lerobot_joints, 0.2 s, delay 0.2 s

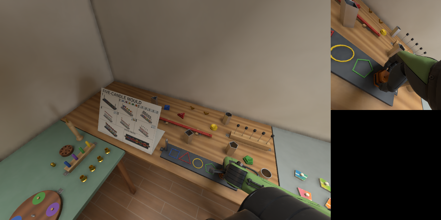R joints -39 50 121 -71 82, 272 -418 823, -8 -7 -99, 68 -73 -1, 41, tips 15 18 125, 24 74 126, 6 74 126, -10 43 55. Torso joints 765. Base. Camera 127 -31 1525, 67 -27 -69, -37 -93 0
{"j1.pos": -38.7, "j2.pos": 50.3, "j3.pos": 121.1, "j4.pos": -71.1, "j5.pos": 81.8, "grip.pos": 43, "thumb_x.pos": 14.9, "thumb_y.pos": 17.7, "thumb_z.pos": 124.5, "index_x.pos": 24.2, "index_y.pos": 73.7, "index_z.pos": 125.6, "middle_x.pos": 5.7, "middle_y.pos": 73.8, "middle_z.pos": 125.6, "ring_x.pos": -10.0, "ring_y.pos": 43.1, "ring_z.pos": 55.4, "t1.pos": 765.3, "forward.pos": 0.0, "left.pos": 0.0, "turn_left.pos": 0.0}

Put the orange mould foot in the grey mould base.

{"j1.pos": -39.5, "j2.pos": 51.0, "j3.pos": 121.1, "j4.pos": -70.1, "j5.pos": 81.9, "grip.pos": 27, "thumb_x.pos": 16.2, "thumb_y.pos": 33.6, "thumb_z.pos": 121.6, "index_x.pos": 22.5, "index_y.pos": 65.6, "index_z.pos": 123.7, "middle_x.pos": 6.0, "middle_y.pos": 66.5, "middle_z.pos": 123.9, "ring_x.pos": -10.0, "ring_y.pos": 42.6, "ring_z.pos": 55.8, "t1.pos": 765.3, "forward.pos": -0.3, "left.pos": 0.0, "turn_left.pos": 0.0}
